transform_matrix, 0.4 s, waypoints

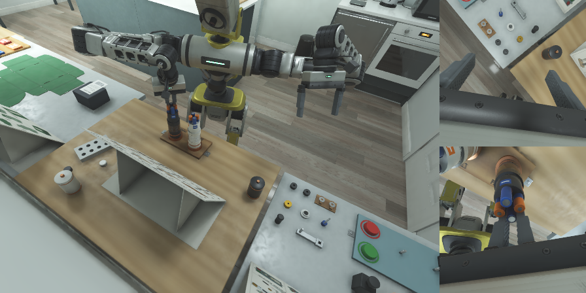R 276 -138 178, -15 -8 -98, 46 -89 0, 13. L 337 373 303, 45 16 -88, 34 -94 0, 110. Base. Camera 901 140 704, -65 -7 -75, -19 98 7
right matrix: 0.875 0.458 -0.155 0.276 0.452 -0.889 -0.079 -0.138 -0.173 -0.001 -0.985 0.178; gripper: 0.013
left matrix: 0.824 0.344 0.451 0.337 0.303 -0.939 0.163 0.373 0.479 0.002 -0.878 0.303; gripper: 0.110
base: 0.000 0.000 0.000

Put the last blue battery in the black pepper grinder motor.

right matrix: 0.876 0.458 -0.154 0.276 0.451 -0.889 -0.077 -0.138 -0.172 -0.002 -0.985 0.177; gripper: 0.053
